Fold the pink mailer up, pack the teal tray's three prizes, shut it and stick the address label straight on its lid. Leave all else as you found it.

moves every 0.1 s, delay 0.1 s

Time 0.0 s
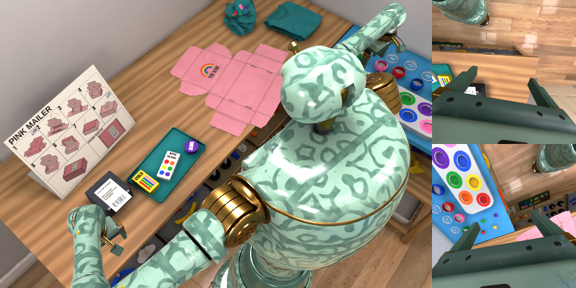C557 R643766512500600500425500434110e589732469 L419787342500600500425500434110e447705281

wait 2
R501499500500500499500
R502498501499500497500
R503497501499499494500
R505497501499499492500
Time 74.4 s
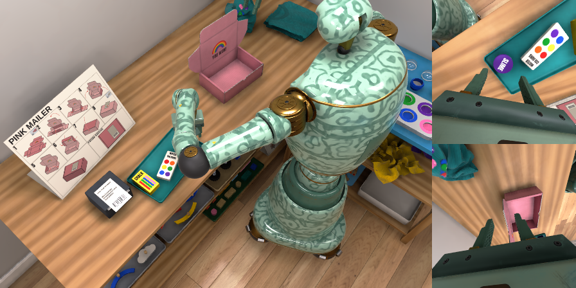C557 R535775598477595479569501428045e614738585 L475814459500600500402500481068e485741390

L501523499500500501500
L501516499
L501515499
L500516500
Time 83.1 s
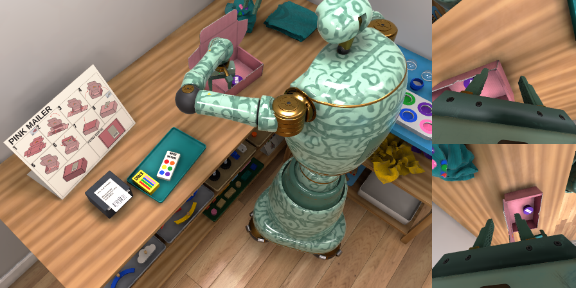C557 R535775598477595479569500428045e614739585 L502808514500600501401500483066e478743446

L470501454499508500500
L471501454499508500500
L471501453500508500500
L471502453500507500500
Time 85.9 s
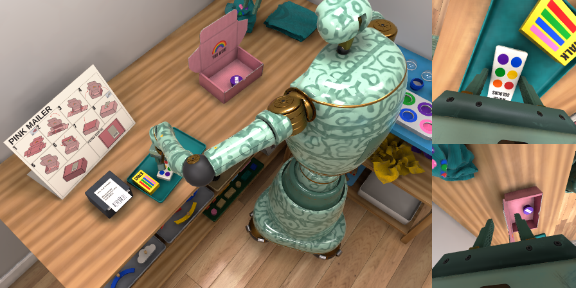C557 R535775598477595479569500428045e614739585 L454832438500600500404500528066e489743384

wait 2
L501499500500500500497
hold
L500499500500500500497
L500500500500500500497
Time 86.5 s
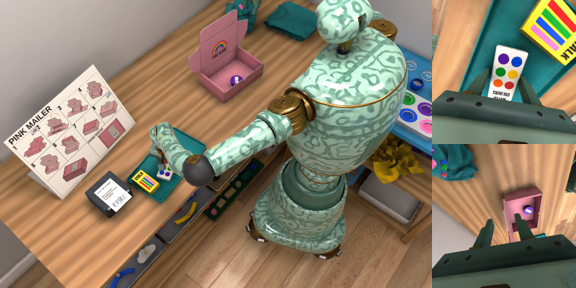C557 R535775598477595479569500428045e614739585 L454832438500600500404500528063e489743384

L500500500500500500497
L501500500500500500497
L501499500500500500497
L500499500500500500497
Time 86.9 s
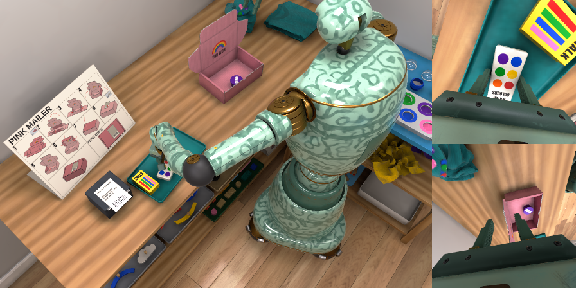C557 R535775598477595479569500428045e614739585 L454832438500600500404500528057e489743384

L500499499500500500497
hold
hold
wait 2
L503479505500499500500
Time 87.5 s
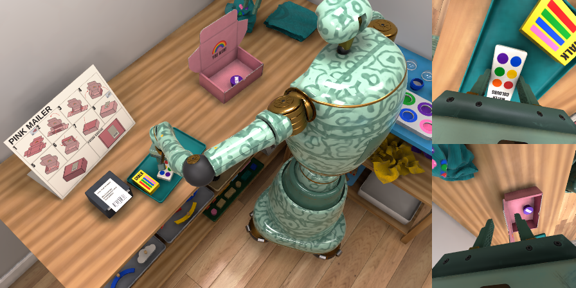C557 R535775598477595479569500428045e614739585 L454832438500600500404500528055e489743384

L507461511500497500500
L516464525500494500500
L524477538500491500500
L527485546500489500500e486502523
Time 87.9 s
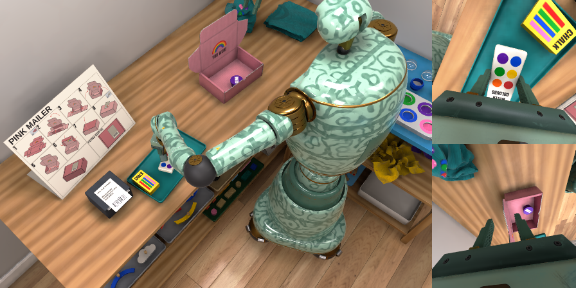C557 R535775598477595479569501428045e614739585 L458821443500600500403500524055e489740383

L528488547500489500500
L528488547500490500500
L528490546500489500500
L528491547500489500500
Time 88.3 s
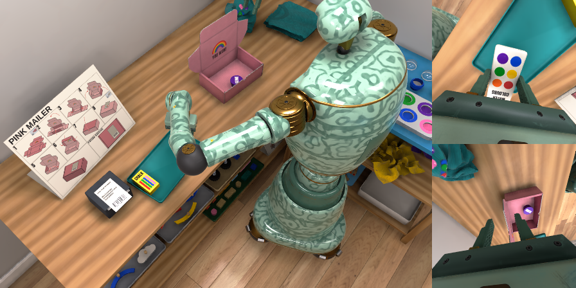C557 R535775598477595479569500428045e614739585 L469815463500600500400500509055e483742394

L528491548500489499500
L528491547501489499500
L528491547501488500500
L528492547500488500500
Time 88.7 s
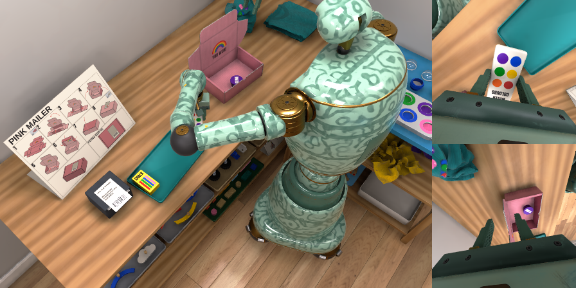C557 R535775598477595479569500428045e614739585 L481811484500600500400500492055e477744412

L527493547500488500500
L527493547501489500500
L528493547501489500500
L529495546500488500500
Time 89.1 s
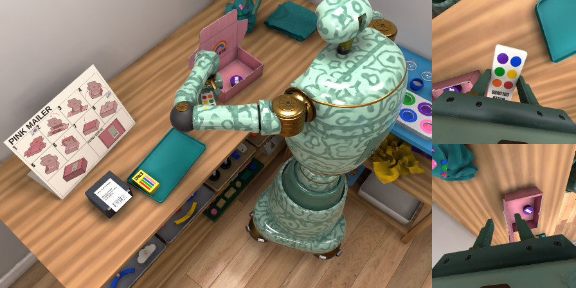C557 R535775598477595479569500428045e614739585 L493808504500600500403500475055e476744434

L529495547500488500500
L528496547501488500500
L528497547501488500500
L529498546501488500500
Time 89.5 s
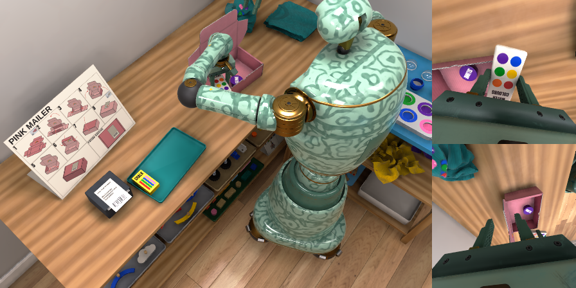C557 R535775598477595479569500428045e614739585 L505807524500600499409500458055e482742457

L530500547501488500500
L530502547501488500500
L530503546501488500500
L530506544501487500500
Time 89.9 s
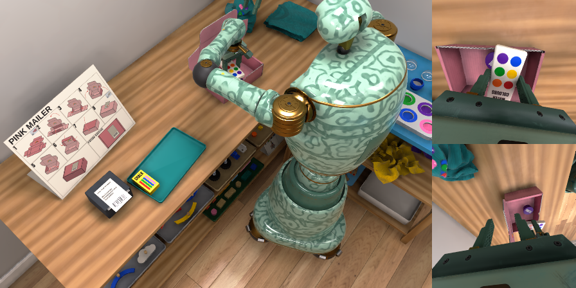C557 R535775598477595479569500428045e614739585 L519807547500600499420500441055e498742482

L528509541501488500500
L518507525501493500500
L506502509
hold
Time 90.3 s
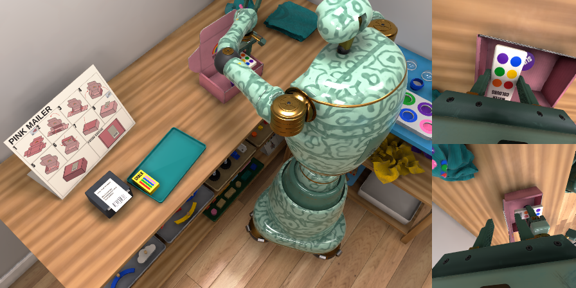C557 R535775598477595479569500428045e614739585 L529810560500600499428500430055e510744491

hold
hold
hold
L494517504
